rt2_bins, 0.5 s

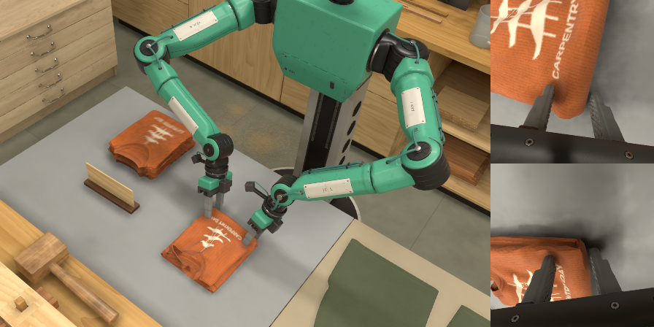R 590 -34 25, 34 23 -91, -94 5 -34, 41. L 601 116 26, 33 -24 -91, -94 6 -35, 42. Base. Camera 1434 567 1304, -60 -36 -72, -58 81 8

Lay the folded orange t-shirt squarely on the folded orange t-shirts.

0 132 128 126 127 128 128 188 132 128 126 127 128 128 186 128 128 128
